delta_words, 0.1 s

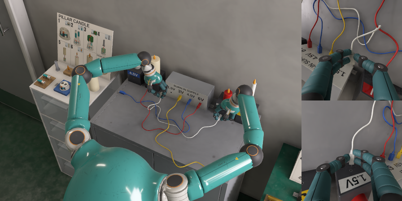R 297 1376 1184, -33 92 20, -85 -38 36, 6, tips 0 -12 144, 12 11 146, -12 11 146. L 9 1348 1320, 32 94 -10, -91 34 23, 5, tips 0 12 144, 12 -9 145, -12 -10 146. Base. Camera 1424, -2 72 69, 100 3 0

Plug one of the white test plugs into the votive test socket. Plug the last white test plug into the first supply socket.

R down 1 away 1 tipaway 0 close 6t500518491i500484492m500485493 L right 23 down 15 away 4 tipaway 1 cw 12 tipright 3 close 5t500474485i500520489m500520490 B500500500
